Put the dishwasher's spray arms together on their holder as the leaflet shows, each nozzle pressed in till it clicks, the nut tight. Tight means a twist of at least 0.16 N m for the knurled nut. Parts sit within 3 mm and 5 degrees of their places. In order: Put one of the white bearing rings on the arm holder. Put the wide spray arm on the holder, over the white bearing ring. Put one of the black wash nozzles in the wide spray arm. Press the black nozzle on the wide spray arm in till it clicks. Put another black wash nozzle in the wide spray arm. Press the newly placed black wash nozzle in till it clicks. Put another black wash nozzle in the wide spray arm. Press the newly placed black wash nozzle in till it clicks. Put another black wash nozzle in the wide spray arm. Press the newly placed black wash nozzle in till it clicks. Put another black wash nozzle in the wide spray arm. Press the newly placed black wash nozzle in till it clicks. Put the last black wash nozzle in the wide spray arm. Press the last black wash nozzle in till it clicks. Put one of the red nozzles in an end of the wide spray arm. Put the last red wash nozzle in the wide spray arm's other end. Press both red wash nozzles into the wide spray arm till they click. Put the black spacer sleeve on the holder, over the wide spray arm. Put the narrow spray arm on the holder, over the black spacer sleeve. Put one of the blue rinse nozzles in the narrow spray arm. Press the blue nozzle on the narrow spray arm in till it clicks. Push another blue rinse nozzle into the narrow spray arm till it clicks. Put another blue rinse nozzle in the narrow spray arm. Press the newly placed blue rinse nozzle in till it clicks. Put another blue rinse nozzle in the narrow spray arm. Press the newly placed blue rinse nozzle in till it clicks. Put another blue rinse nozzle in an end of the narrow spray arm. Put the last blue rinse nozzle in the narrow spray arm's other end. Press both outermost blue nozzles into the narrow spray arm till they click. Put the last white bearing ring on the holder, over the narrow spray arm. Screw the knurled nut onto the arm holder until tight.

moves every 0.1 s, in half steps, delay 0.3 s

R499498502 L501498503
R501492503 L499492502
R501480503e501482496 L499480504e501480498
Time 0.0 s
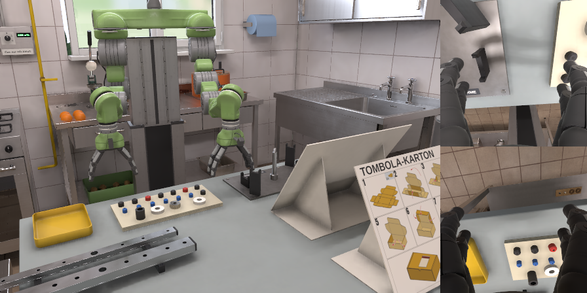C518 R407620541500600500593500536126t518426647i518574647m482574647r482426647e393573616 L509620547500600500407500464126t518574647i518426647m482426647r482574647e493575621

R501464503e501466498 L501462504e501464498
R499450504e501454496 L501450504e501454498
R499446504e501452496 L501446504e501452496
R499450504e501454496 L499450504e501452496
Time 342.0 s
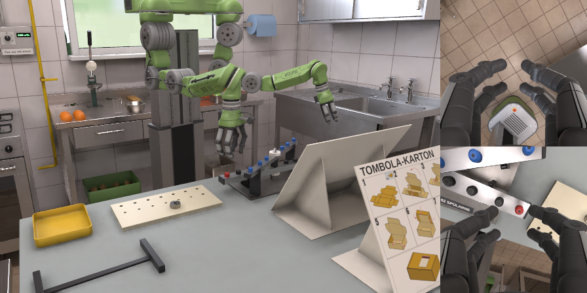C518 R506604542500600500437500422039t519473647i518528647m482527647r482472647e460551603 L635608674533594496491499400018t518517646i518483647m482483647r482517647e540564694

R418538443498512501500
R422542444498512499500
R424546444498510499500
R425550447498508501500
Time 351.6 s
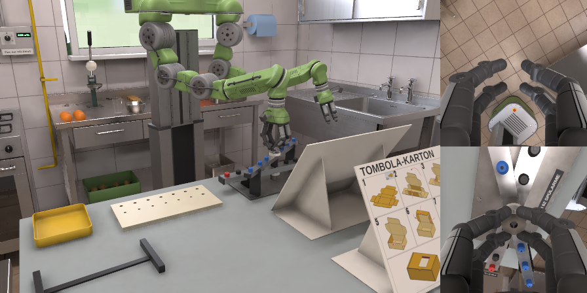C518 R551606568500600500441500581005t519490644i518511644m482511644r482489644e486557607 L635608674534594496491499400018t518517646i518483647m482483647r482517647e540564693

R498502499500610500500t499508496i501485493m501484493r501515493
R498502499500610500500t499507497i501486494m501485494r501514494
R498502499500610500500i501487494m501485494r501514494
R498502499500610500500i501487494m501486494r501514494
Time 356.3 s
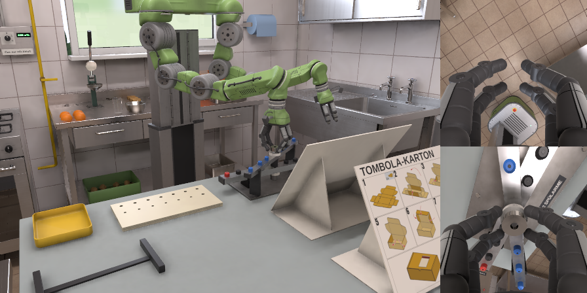C518 R551607568500600500409500541027t519478646i518522646m482522647r482478646e485555608 L635608674533594496491499400018t518517646i518483647m482483647r482517647e540564694

R498498499500392500500
R498498501501406498500
R498498501501428498500
R496500501500456500500
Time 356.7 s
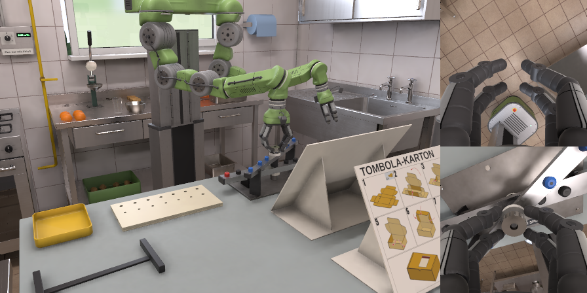C518 R551607568499600500407499463027t519478646i518522646m482522647r482478646e485552608 L635608674533594496491499400018t518517646i518483647m482483647r482517647e540564694

R496498501500482500500
hold
hold
hold
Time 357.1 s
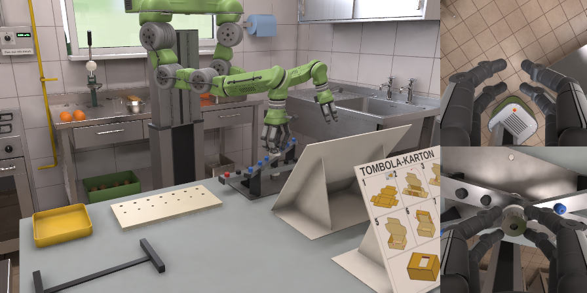C518 R551607568500600500432500427027t519478646i518522646m482522647r482478646e485550608 L635608674533594496491499400018t518517646i518483647m482483647r482517647e540564694

Rt500504500i500496500m500495500r500505500
hold
Rt500504500i500496500m500495500
R496500499500502500500t500504500i500496500m500495500r500505500
Rt500502500i500499500m500499500r500501500
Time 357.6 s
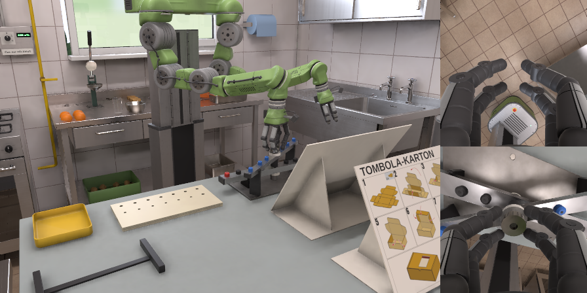C518 R551607568500600500433500426023t519480646i518520646m482520647r482480646e485550608 L635608674533594496491499400018t518517646i518483647m482483647r482517647e540564694

R498498501500504500500t500505498i500491497m500490496r500510497
R498498501500510500500t500514494i500479490m500477489r500523489
R498498499500524500500t500522488i500468481m500466480r500534480
R498498499499556498500t500519490i500470483m500470482r500531482
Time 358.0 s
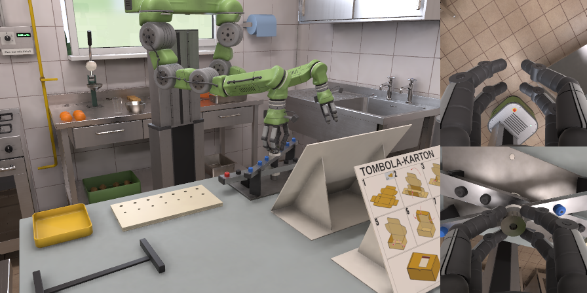C518 R551607568500600500432500427016t519484646i518516646m482516647r482483647e485550608 L635608674533594496491499400018t518517646i518483647m482483647r482517647e540564694

R500496500499588498500t499517491m500471483
R500494500498604499500t499514493i500475486m500475486r500526486
R500494500500608500500t498512494i500477488m500477488r500524488
R501494498501608498500t498511496i500479490m500479490r500522490
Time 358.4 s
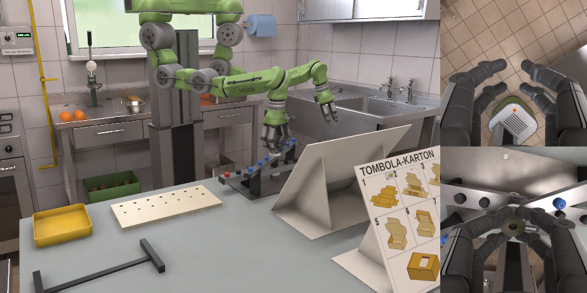C518 R551608568500600500414500450001t520492643i518509643m482508644r482490644e485553608 L635608674534594496491499400018t518517646i518483647m482483647r482517647e540564693

R499494498499608498500t499509496i500481491m500481491r500519491
R498496499498608499500t499508497i500483493m500484493r500517493
R499496498498608499500t499505498i500488495m500489495r500512495
R499496498500608500500t499502499i500492497m500493497r500508497
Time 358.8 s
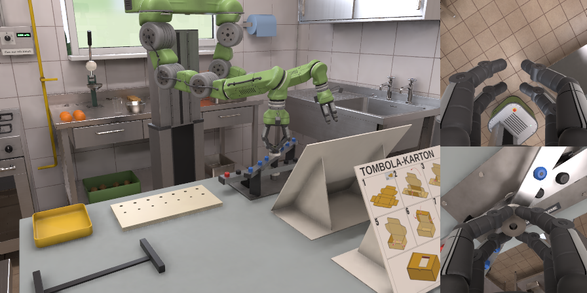C518 R551608568500600500401500515001t520492643i518510644m482509644r482491644e485555608 L635608674533594496491499400018t518517646i518483647m482483647r482517647e540564693

R499496498500608500500t499501500i500494498m500495498r500505498
R499498498500608500500t499500500i500496499m500497499r500503499
R498498499498606499500t499499501i500498500m500498500r500502500
R498498499498606499500t499498501i500499500m500499500r500501500
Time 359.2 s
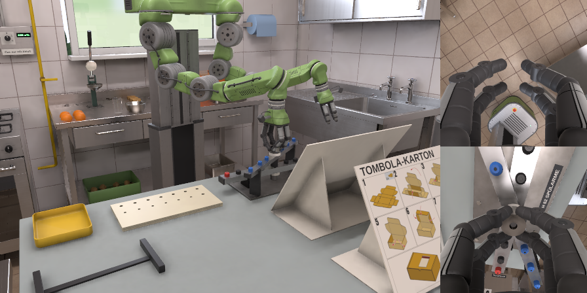C518 R551608568500600500441500581003t520491644i518510645m482510645r482490645e485558608 L635608674533594496491499400018t518517646i518483647m482483647r482517647e540564694

R499498498500608500500m500501500r500501500
R499498498500608500500t499498501i500499500r500500499
R497498497500608500500i500501500m500501500r500499500
R498498499499606498500
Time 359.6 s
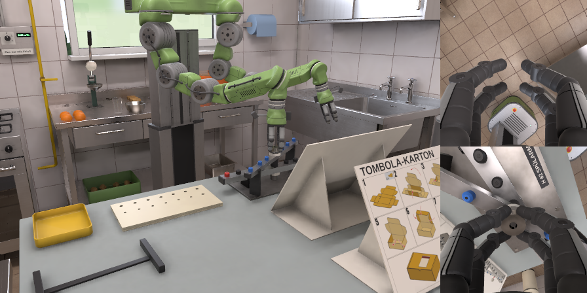C518 R551608568500600499524501597006t520490645i518512646m482511646r482489646e486561607 L635608674533594496491499400018t518517646i518483647m482483647r482517647e540564693

R498498499499606498500t499498500
R496498499500606500500
R496498499500606500500
R496498499500606500500
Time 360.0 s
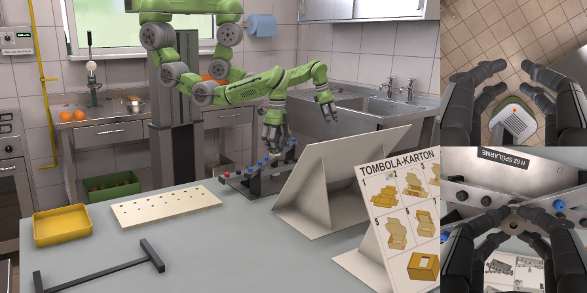C518 R551608568500600500580500560007t519489646i518512646m482511645r482488646e487563607 L635608674533594496491499400018t518517646i518483647m482483647r482517647e540564693

R498498499500606500500t499499501m500501501
R496498499501608498500
R496498499499606498500
R496498501498606499500
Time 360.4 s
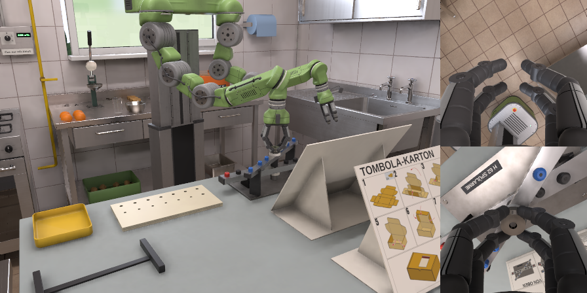C518 R551608568499600500597501476008t519488646i518512646m482511646r482488646e487565606 L635608674533594496491499400018t518517646i518483647m482483647r482517647e540564694

R498498501500602500500
R498498501500582500500
R498498501500558500500
R498498501500530500500m500501500
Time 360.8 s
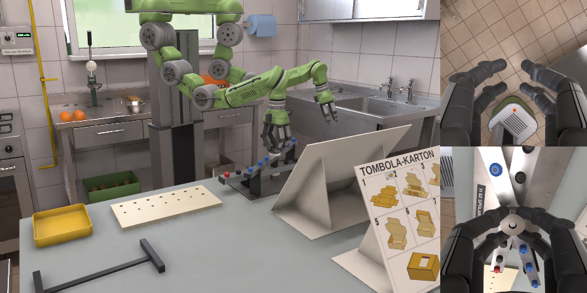C518 R551608568500600499552500415008t519488646i518512646m482512646r482487646e487567606 L635608674533594496491499400018t518517646i518483647m482483647r482517647e540564693

R498498501500510500500
hold
hold
Rt500498500i500502500m500501500r500499500
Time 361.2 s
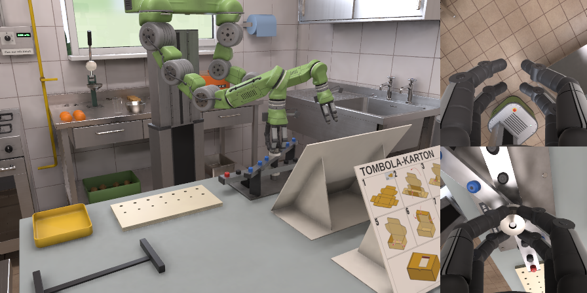C518 R551608568499600500519500402009t519488646i518512646m482512646r482487646e488567606 L635608674533594496491499400018t518517646i518483647m482483647r482517647e540564694

R498500501t500495500i500505500m500505500r500496500
R498500501501498498500t500492500i500508501m500508500r500492500
R498500501501496498500t499492500i500509501m500509500r500491500
R498500501500490500500r500492501
R496498499500476500500i500503500
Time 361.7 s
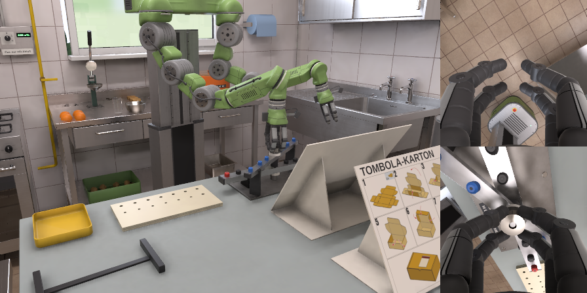C518 R551608568499600500519500402014t519484646i518515646m482515646r482486646e488567606 L635608674533594496491499400018t518517646i518483647m482483647r482517647e540564694

R496498499500444500500r500499500
R496498501500412500500
R496498501500396500500
R496498501500394500500
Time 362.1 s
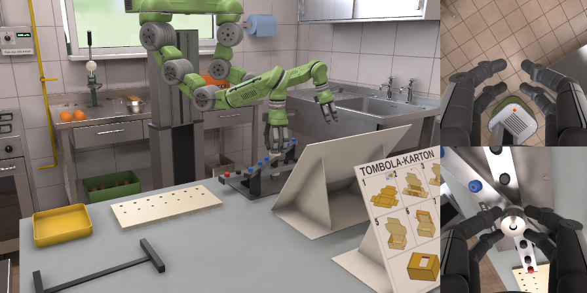C518 R551608568500600500528500404028t518478646i518522647m482522646r482478647e488567606 L635608674533594496491499400018t518517646i518483647m482483647r482517647e540564694

R496498501500394500500
R498498501500394500500e500484500
R498500499500394500500
R498498501500394500500
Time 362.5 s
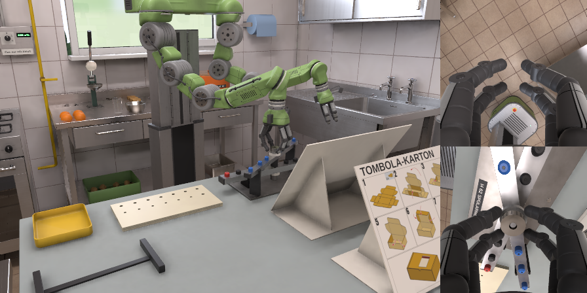C518 R551608568500600500583500445028t518478646i518522646m482522646r482478646e487566606 L635608674533594496491499400018t518517646i518483647m482483647r482517647e540564694

R496498501500394500500
R496498501500394500500
R496498499500394500500
R496498499500394500500
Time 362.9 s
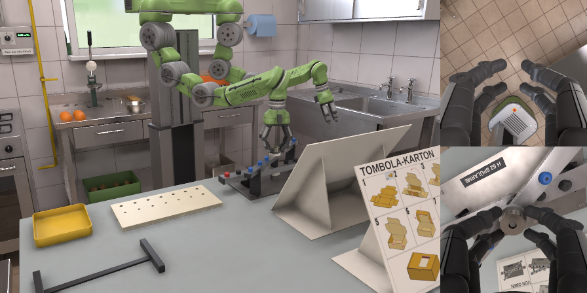C518 R551608568500600500596500529028t518478646i518522646m482522646r482478646e486563607 L635608674533594496491499400018t518517646i518483647m482483647r482517647e540564694

R498498501500394500500
R498498501500394500500
R498500501500394500500
R496500501500394500500
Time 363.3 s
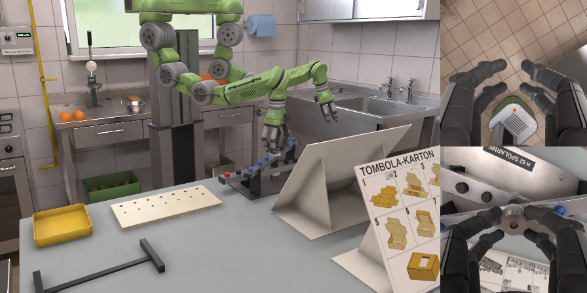C518 R551608568500600500548500588028t518478646i518522646m482522646r482478646e486561607 L635608674533594496491499400018t518517646i518483647m482483647r482517647e540564694

R496498501500394500500
R496496499500394500500
R496498499500394500500
R498498501500394500500
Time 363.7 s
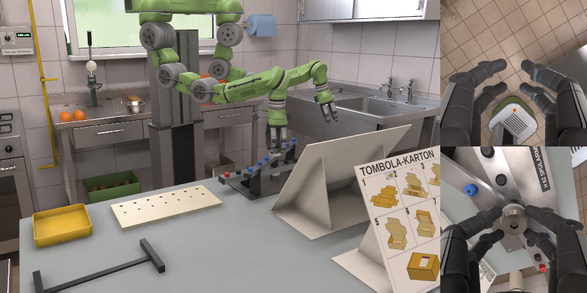C518 R551608568500600500481500598028t518478646i518522646m482522646r482478646e486560607 L635608674533594496491499400018t518517646i518483647m482483647r482517647e540564694

R498498501500394500500
R498498501500394500500
R496500501500394500500
R496498501500394500500
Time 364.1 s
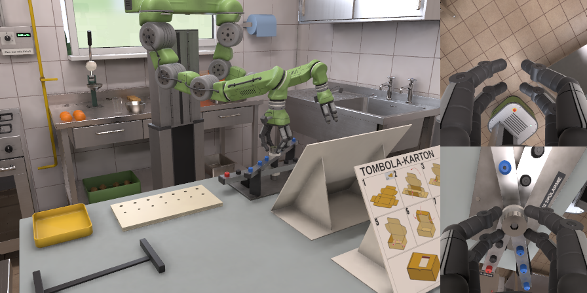C518 R551608568500600500413500548028t518478646i518522646m482522646r482478646e485556608 L635608674533594496491499400018t518517646i518483647m482483647r482517647e540564694

R496498499500394500500e498478499
R498498499501398498500
R498498501501418498500
R496498501500444500500
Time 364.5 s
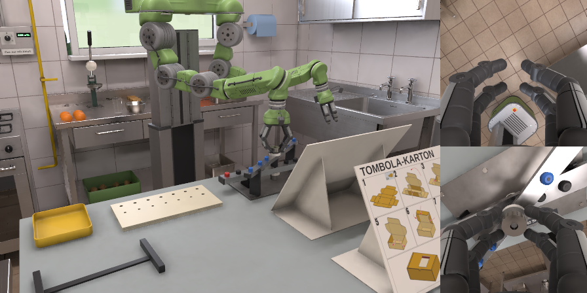C518 R551608568499600500402499482028t518478646i518522646m482522646r482478646e485554608 L635608674533594496491499400018t518517646i518483647m482483647r482517647e540564694

R496498501500470500500
hold
hold
hold
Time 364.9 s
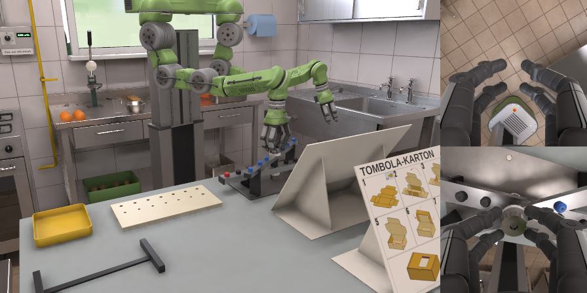C518 R551608568500600500431500428028t518478646i518522646m482522646r482478646e485550608 L635608674533594496491499400018t518517646i518483647m482483647r482517647e540564694

Rt500504500i500495500m500496500r500504500
hold
R498498499500502500500t500504500m500496500r500504500
Rt500504500i500495500m500496500r500504500
R496500501500502500500t500504500m500496500r500504500
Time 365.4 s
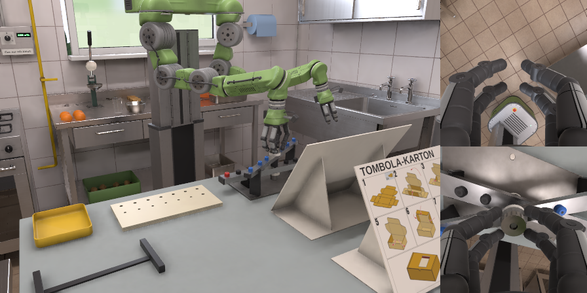C518 R551608568500600500432500426026t518479646i518521646m482522646r482479646e485550608 L635608674533594496491499400018t518517646i518483647m482483647r482517647e540564694

R496500501500504500500t501500500i500499500m500500501r500501500
R496498501500510500500t500506498i500491496m500491497r500510496
R496498501500524500500t500514494i500479490m500479490r500522490
R498498501500556500500t500521489i500469482m500469482r500532482
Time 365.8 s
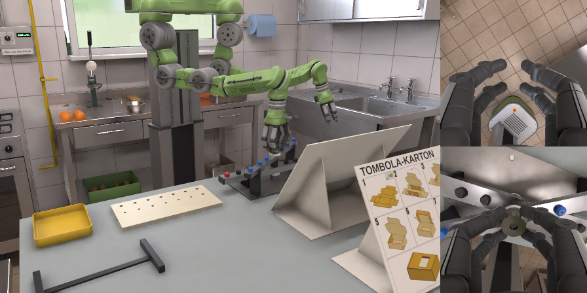C518 R551608568500600500431500427015t518484646i518515647m482517646r482483646e485550608 L635608674533594496491499400018t518517646i518483647m482483647r482517647e540564694

R498498499500588500500t500516491i500473485m500475486r500529484
R498496501499602498500t500513494i500477488m500477489r500525487
R498494501498606499500t499510495i500479489m500479490r500524488
R498496501498606499500r500523488
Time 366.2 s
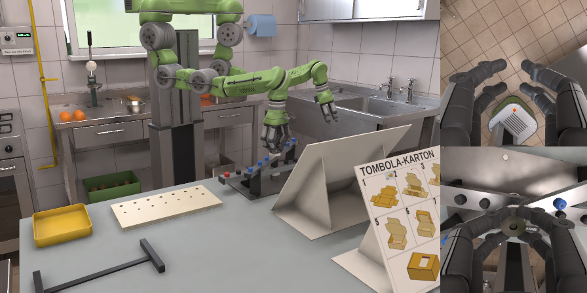C518 R551608568499600500413499451003t519491643i518510644m482511644r482488645e485552608 L635608674533594496491499400018t518517646i518483647m482483647r482517647e540564694

R498496499500606500500t499510495i500480489m500481490r500522489
R498496499500606500500t500509496i500481490m500481491r500521490
R500496500498606499500t500508496i500482491m500482491
R500496500498608499500m500483492r500520491
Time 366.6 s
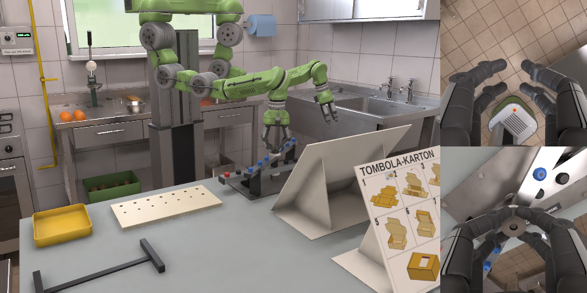C518 R551608568500600500403500526003t519491644i518510644m482511644r482487645e485556608 L635608674533594496491499400018t518517646i518483647m482483647r482517647e540564694

R500496500498608499500i500483491r500519491
R500496500500606500500t499507496
R500496500500606500500t499507497i500483492m500484493
R501496498498606499500
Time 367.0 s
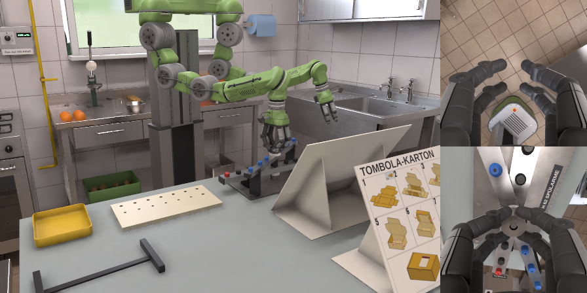C518 R551608568500600500442500581003t519491644i518510645m482511644r482487645e486558607 L635608674534594496491499400018t518517646i518483647m482483647r482517647e540564694

R501496498498606499500t499509496i500482491m500483492r500521490
R499496498498606499500
R499496498500606500500t499508496m500484492r500519491
R499496498500606500500i500483492m500484493
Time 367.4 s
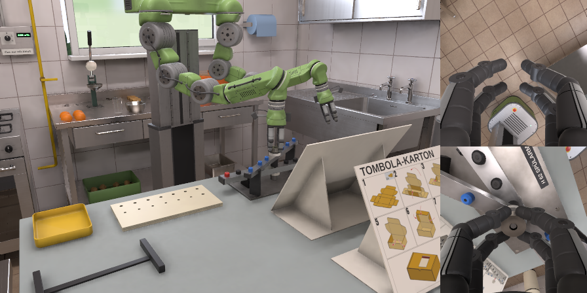C518 R551608568499600500526500597004t519490644i518510645m482511644r482487645e486562607 L635608674534594496491499400018t518517646i518483647m482483647r482517647e540564694

R499494498499606498500t499507497i500484492m500485493r500518492
R499494498498606499500
R499496498500608500500
R499496498500606500500m500486494
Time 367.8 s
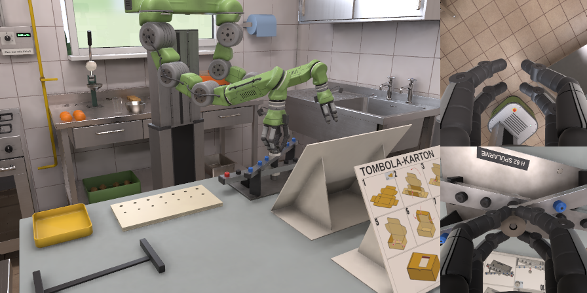C518 R551608569499600500581500559004t519490644i518510645m482511644r482487645e487563607 L635608674533594496491499400018t518517646i518483647m482483647r482517647e540564694

R497494497498606499500t500507497i500486493r500517492
R497494497498606499500
R497496497499606498500t500506497m501487494
R496496499499606498500t499506497i501487494m501488495
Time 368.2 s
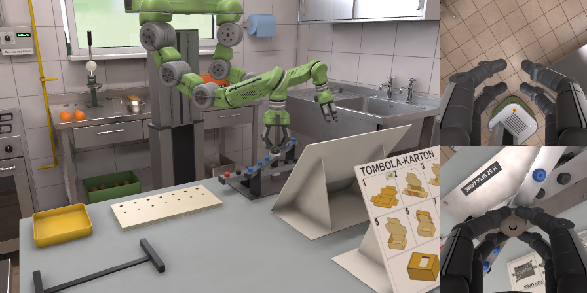C518 R551608569499600500599501485004t519490644i518510645m482511644r482487645e487565607 L635608674533594496491499400018t518517646i518483647m482483647r482517647e540564694

R496494499500602500500r501517492
R496494499500582500500i501486493
R496494499498558499500t499507497i501486493m501487494r501518492
R496494499498532499500
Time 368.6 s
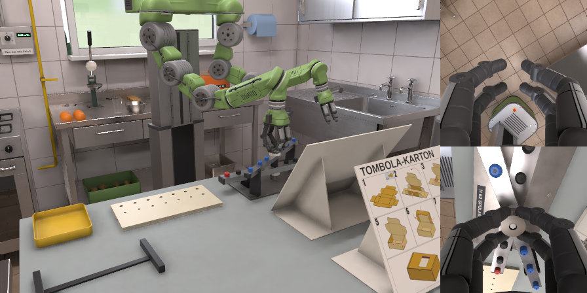C518 R551608568500600500560500420004t519490644i518510645m482511644r482487645e487567607 L635608674533594496491499400018t518517646i518483647m482483647r482517647e540564694

hold
hold
hold
R496496501t500504498i500493497m500493497r500509496
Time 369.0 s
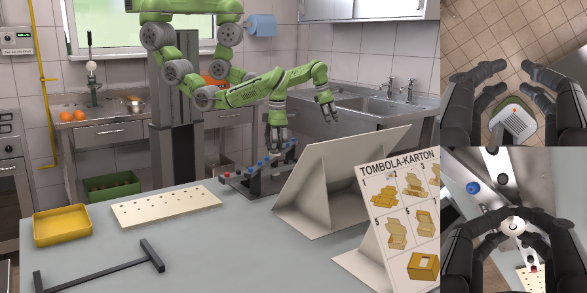C518 R551608568499600500518500402004t519489644i518510645m482511645r482487645e488567606 L635608674533594496491499400018t518517646i518483647m482483647r482517647e540564694

R496498501501498498500t500501500i500499500m500499500r500501500
Rt500499500i500501500m500501500r500499500
R496498501500496500500t500498500i500501500m500502500r500499500
R496498501500490500500t500498500i500502500m500502500r500498500
R496498501500476500500t500497500i500502500m500503500r500498500
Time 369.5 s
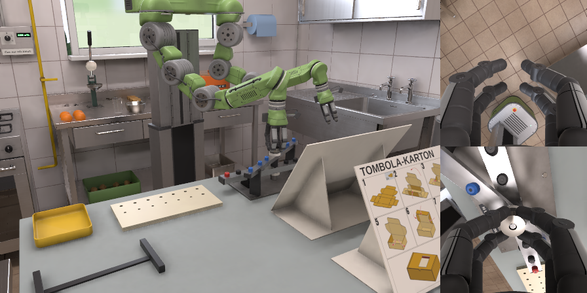C518 R551608568500600500519500402007t519488645i518511645m482512645r482485646e487568606 L635608674533594496491499400018t518517646i518483647m482483647r482517647e540564694

R496500501500444500500t499493501i500507500m500507501r500494500
R496500501500412500500t499491501i500509500m500507501r500494500
R498498501500396500500t500494501i500508501r500496500
R498498501500392500500i500504501m500503501
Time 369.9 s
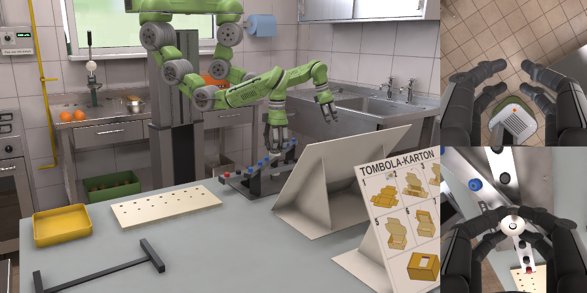C518 R551608568500600500539500408015t519484645i518515645m482516645r482482646e487567606 L635608674533594496491499400018t518517646i518483647m482483647r482517647e540564694

R498498501500392500500i500501501
R496498501500394500500
R496498501500394500500
R496498499499394502500e500482500
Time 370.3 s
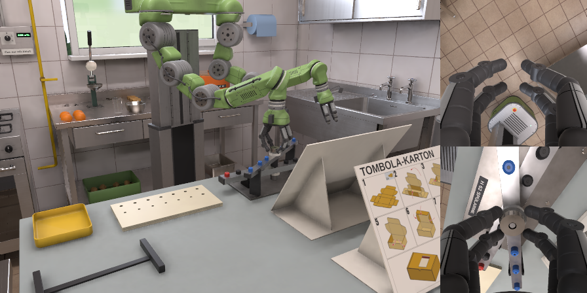C518 R551608568500600499588500453028t519478646i518522646m482521646r482478646e487566607 L635608674533594496491499400018t518517646i518483647m482483647r482517647e540564694

R496500499499394502500
R498498501500394500500
R498498501500394500500
R498498501500394500500
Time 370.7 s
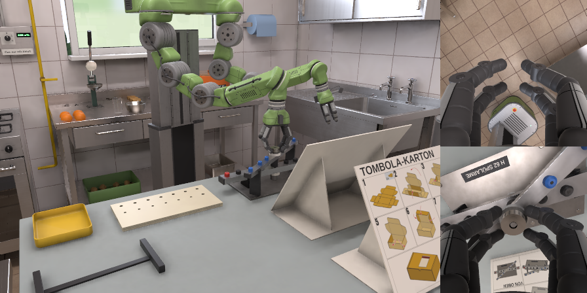C518 R551608568500600499593501538028t519478646i518522647m482522647r482478646e487563607 L635608674533594496491499400018t518517646i518483647m482483647r482517647e540564694

R496498501502392501500
R496498499500392500500
R496498499500394500500
R496500501500394500500
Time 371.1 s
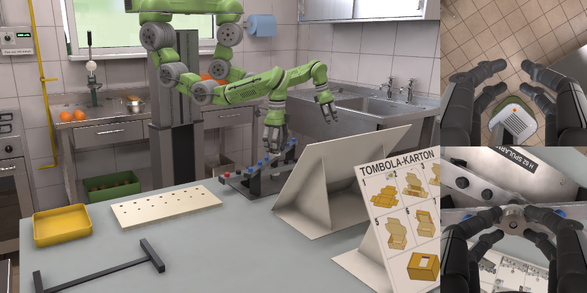C518 R551608568500600500539500592028t519478646i518522647m482522647r482478646e486561607 L635608674533594496491499400018t518517646i518483647m482483647r482517647e540564694

R498498501500394500500
R498498501500394500500
R496498501500394500500
R496498501500394500500
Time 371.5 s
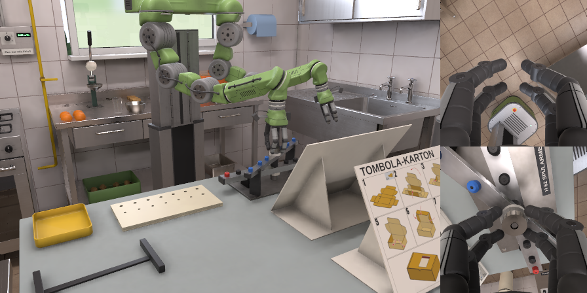C518 R551608568500600500471500596028t519478646i518522647m482522647r482478646e486560607 L635608674533594496491499400018t518517646i518483647m482483647r482517647e540564694

R498498501500394500500
R498498499500394500500
R496498501500392500500
R496498501500392500500
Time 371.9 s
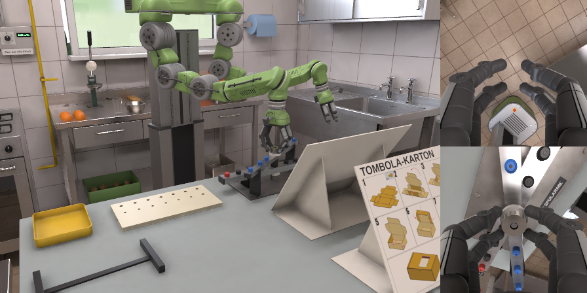C518 R551608568500600500412500548028t519478646i518522647m482522647r482478646e485557608 L635608674533594496491499400018t518517646i518483647m482483647r482517647e540564694

R496500501500394500500
R498498499501398498500
R498498501500418500500
R496498499500442500500
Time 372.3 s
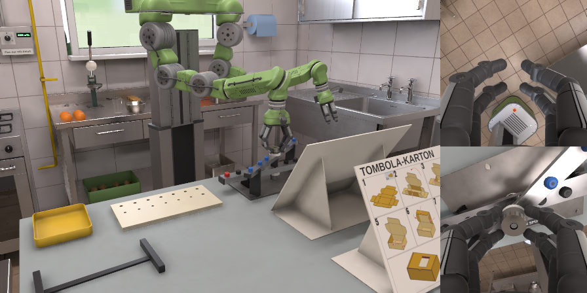C518 R551608568499600500404499471028t519478646i518522647m482522647r482478646e485554608 L635608674533594496491499400018t518517646i518483647m482483647r482517647e540564694

R496498501500470500500
hold
hold
hold
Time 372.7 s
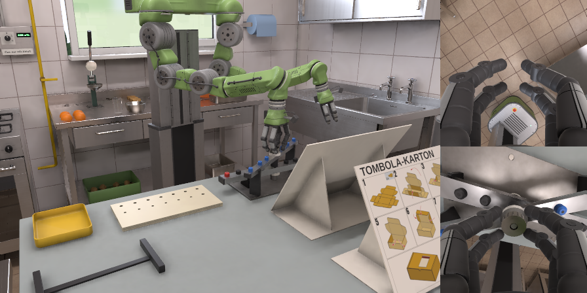C518 R551608568500600500433499426028t519478646i518522647m482522647r482478646e485551608 L635608674533594496491499400018t518517646i518483647m482483647r482517647e540564694

Rt500504501i500495500m500495500r500504501
hold
Rt500504500i500495500m500495500r500504500
R498498499500502500500t500505500i500495500m500496500r500506500
Rt500507498i500491497m500490497r500510497
R496500501500504500500t500502500i500498500m500498500r500502500
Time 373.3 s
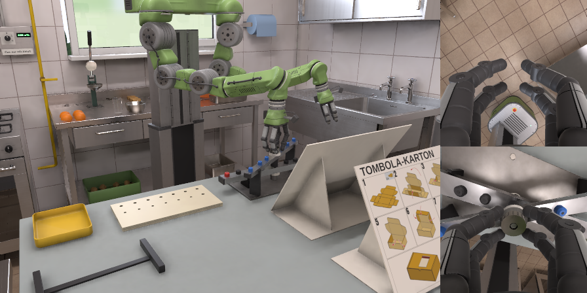C518 R551608568500600499433499425022t519481647i518519647m482518647r482480647e485551608 L635608674533594496491499400018t518517646i518483647m482483647r482517647e540564694

R496500501501512498500t500505498i500493497m500492497r500508497
R498498501501524498500t500499500i500502501m500500501r500501500
R498498501500556500500t500499500
R498498499500588500500t500499501i500503502r500500501e505504497
